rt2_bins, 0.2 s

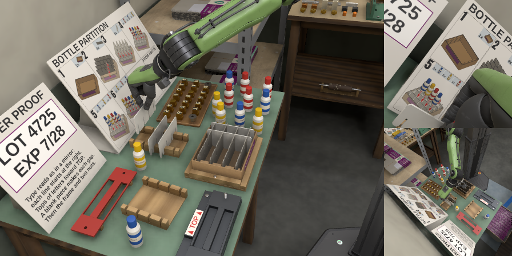R 380 -641 128, -5 -14 -99, 28 -95 12, 0, tips 15 41 124, 17 53 126, 6 44 63, -10 43 56. Base. Camera 871 25 688, -55 -56 -62, -68 73 -5

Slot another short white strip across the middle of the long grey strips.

0 125 137 129 127 127 134 255 128 128 128 128 128 128 128 128 128 128 128 128 128 128 128
